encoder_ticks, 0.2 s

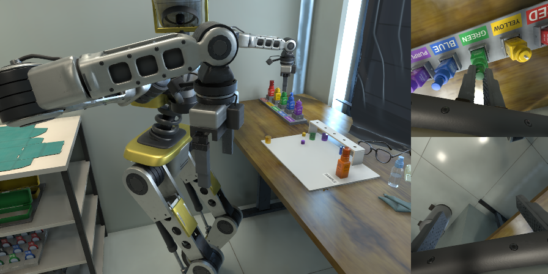R joints 33 101 -13 127 -70 100 -145, 281 -371 287, 0 0 -100, 0 100 0, 110. L joints 101 103 -109 74 90 -81 -23, 246 670 119, 0 0 -100, -9 100 0, 13. Torso joints 382. Base. Camera 451 -810 569, -36 82 -44, 92 38 -3
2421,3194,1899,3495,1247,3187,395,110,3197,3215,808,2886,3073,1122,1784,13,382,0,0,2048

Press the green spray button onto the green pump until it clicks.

2409,3183,1918,3495,1244,3199,403,110,3188,3206,781,2868,3090,1152,1773,0,381,0,0,2048
